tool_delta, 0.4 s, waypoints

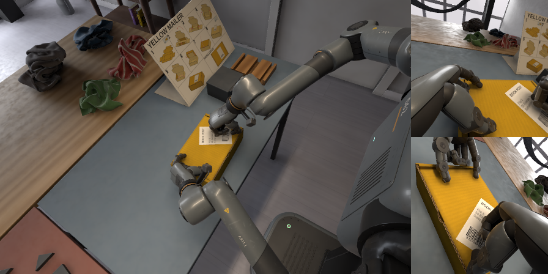R -2 729 483, 14 99 0, -99 14 1, 7, tips 17 15 108, 23 33 79, 6 44 75, -13 40 67. L -106 713 368, 34 67 66, 91 -5 -41, 45, tips 19 -5 124, 27 -90 125, 6 -43 73, -13 -41 65. Base. Camera 794, -8 83 55, 100 10 0

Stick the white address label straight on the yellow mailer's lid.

R499509503500500500499t499501500i500500500m500500500r500500500 L496499503499499500501t497502500i500502501m500500499r500500499 B500500500
